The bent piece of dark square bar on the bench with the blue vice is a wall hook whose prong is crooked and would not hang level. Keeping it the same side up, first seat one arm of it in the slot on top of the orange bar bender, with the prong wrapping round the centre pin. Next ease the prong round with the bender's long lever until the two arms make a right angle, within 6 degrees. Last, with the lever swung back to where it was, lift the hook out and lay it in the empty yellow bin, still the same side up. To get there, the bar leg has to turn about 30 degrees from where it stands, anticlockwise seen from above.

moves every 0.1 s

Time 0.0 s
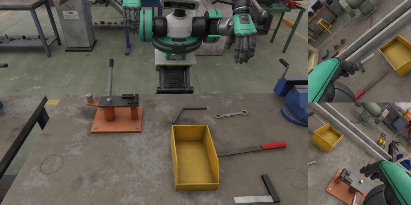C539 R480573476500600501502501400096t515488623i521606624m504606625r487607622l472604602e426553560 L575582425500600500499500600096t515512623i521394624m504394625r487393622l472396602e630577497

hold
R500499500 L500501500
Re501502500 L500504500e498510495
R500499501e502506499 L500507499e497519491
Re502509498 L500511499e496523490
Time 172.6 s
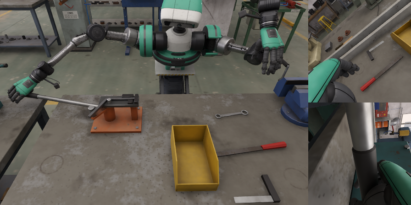C539 R318664456429570503482487402019t515530624i521564625m504565625r488565622l473567609e417598521 L605595426500600500499500600096t515512623i521394624m504394625r487393622l472396602e635614490

Rt500518495
hold
hold
hold
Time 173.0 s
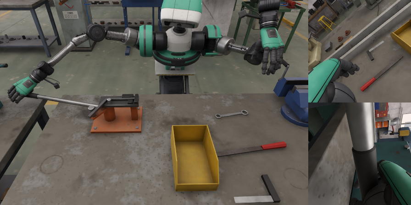C539 R318664456429570503482487402019t515530624i521564625m504565625r488565622l473567609e417597521 L605595426500600500499500600096t515512623i521394624m504394625r487393622l472396602e635614490

hold
Rt500517496
R501502488
hold
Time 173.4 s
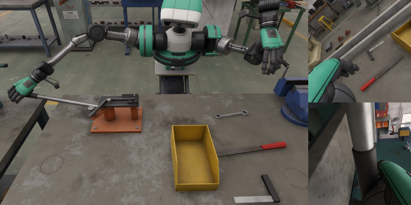C539 R318664456429570503482487402019t515530624i521564625m504565625r488565622l473567609e417597521 L605595426500600500499500600096t515512623i521394624m504394625r487393622l472396602e635614490

hold
hold
R501502489t500517496
hold
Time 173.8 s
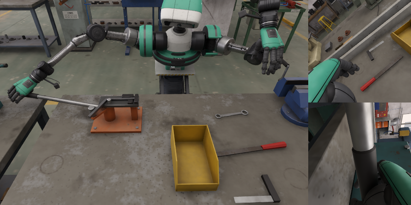C539 R318664456429570503483487402019t515530624i521564625m504565625r488565622l473567609e417598521 L605595426500600500499500600096t515512623i521394624m504394625r487393622l472396602e635614490

hold
hold
hold
R501502488t501516496
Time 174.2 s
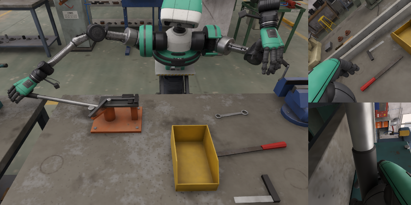C539 R318664456429570503482487402020t515530624i521564625m504565625r488565622l473567609e417598521 L605595426500600500499500600096t515512623i521394624m504394625r487393622l472396602e635614490

hold
hold
hold
R501502489
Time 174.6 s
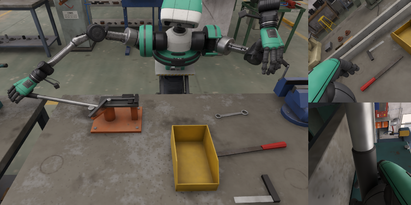C539 R318664456429570503483487402020t515529624i521564625m504565625r488565622l473567609e417598521 L605595426500600500499500600096t515512623i521394624m504394625r487393622l472396602e635614490

hold
hold
hold
hold
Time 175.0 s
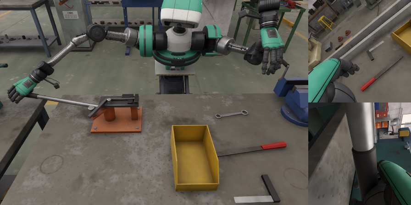C539 R318664456429570503483487402020t515529624i521564625m504565625r488565622l473567609e417598521 L605595426500600500499500600096t515512623i521394624m504394625r487393622l472396602e635614490

hold
hold
R501502489
hold
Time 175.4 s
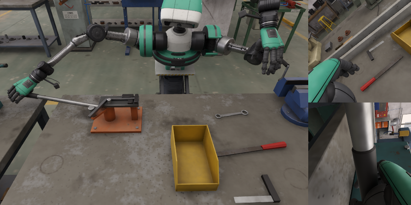C539 R318664456429570503483487402020t515529624i521564625m504565625r488565622l473567609e417598521 L605595426500600500499500600096t515512623i521394624m504394625r487393622l472396602e635614490

hold
hold
Rt500517496
hold
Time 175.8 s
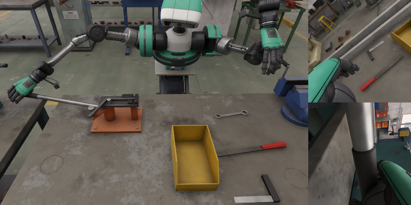C539 R318664456429570503483487402020t515529624i521564625m504565625r488565622l473567609e417598521 L605595426500600500499500600096t515512623i521394624m504394625r487393622l472396602e635614490

hold
hold
R501502488
hold
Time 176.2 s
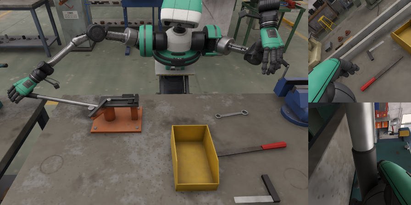C539 R318664456429570503483487402020t515529624i521564625m504565625r488565622l473567609e417598520 L605595426500600500499500600096t515512623i521394624m504394625r487393622l472396602e635614490

hold
hold
hold
R501502489t501518496
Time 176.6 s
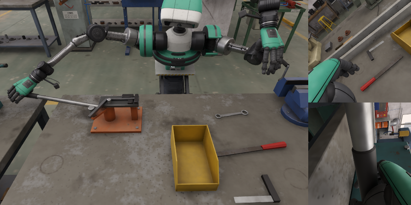C539 R318664456428570503483487402020t515529624i521564625m504565625r488565622l473567609e417598520 L605595426500600500499500600096t515512623i521394624m504394625r487393622l472396602e635614490

hold
hold
hold
hold
